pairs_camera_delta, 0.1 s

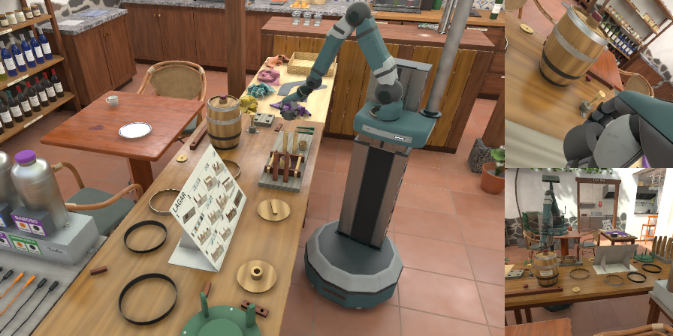R 186 -270 1897, -1 82 57, -82 -33 46, 48, tips 15 14 124, 21 77 125, 4 78 125. Base. Camera 1049, 0 -82 -57

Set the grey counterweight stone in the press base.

position x=+40 y=-8 z=+32 rotation rx=-0.1 ry=+4.9 rz=+2.9 grip=-15 thumb thumb_x=+2 thumb_y=+24 thumb_z=-5 index index_x=-1 index_y=-16 index_z=-3 middle middle_x=+0 middle_y=-9 middle_z=-2 | base forward=+0 left=+0 turn_left=+0.0
